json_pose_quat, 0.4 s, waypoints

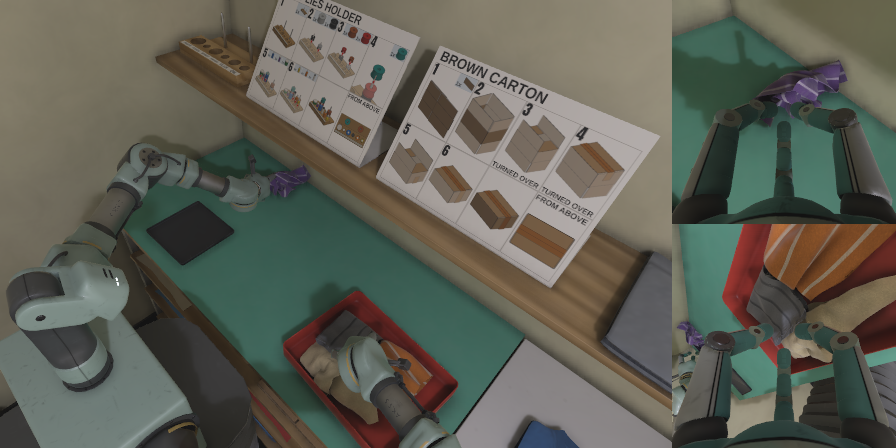R 461 -177 131, 41 33 -85, -89 -8 -46, 29, tips 0 -23 146, 19 12 147, -20 11 146. L 708 475 92, 68 52 -51, 73 -42 54, 18, tips 0 17 145, 15 -8 145, -15 -8 145. Base. Camera 47 -437 1043, 53 46 -71, 70 -71 6
{"right": {"position": [0.461, -0.177, 0.131], "rotation": [0.268, -0.734, 0.622, -0.052], "gripper": 0.029, "thumb": [0.000, -0.023, 0.146], "index": [0.019, 0.012, 0.147], "middle": [-0.020, 0.011, 0.146]}, "left": {"position": [0.708, 0.475, 0.092], "rotation": [0.008, 0.683, 0.538, 0.494], "gripper": 0.018, "thumb": [0.000, 0.017, 0.145], "index": [0.015, -0.008, 0.145], "middle": [-0.015, -0.008, 0.145]}, "base": [0.000, 0.000, 0.000]}

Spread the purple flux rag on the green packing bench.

{"right": {"position": [0.461, -0.178, 0.131], "thumb": [0.000, -0.022, 0.146], "index": [0.020, 0.012, 0.147], "middle": [-0.019, 0.011, 0.146]}, "left": {"position": [0.726, 0.496, 0.076], "rotation": [0.012, 0.644, 0.560, 0.521], "gripper": 0.020, "thumb": [0.000, 0.018, 0.147], "index": [0.016, -0.009, 0.146], "middle": [-0.016, -0.009, 0.147]}}
